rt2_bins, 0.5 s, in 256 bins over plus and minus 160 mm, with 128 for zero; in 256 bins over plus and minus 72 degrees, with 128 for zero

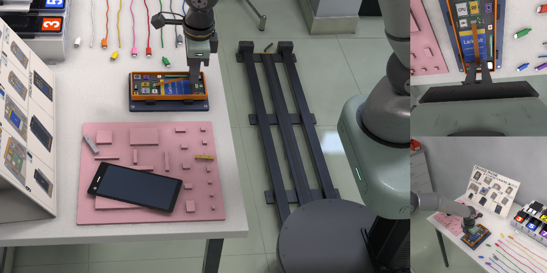R 497 -114 49, 1 0 -100, -2 -100 0, 11. Camera 645 898 918, -13 -68 -72, -99 10 8

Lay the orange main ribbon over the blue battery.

0 126 129 116 128 128 128 233
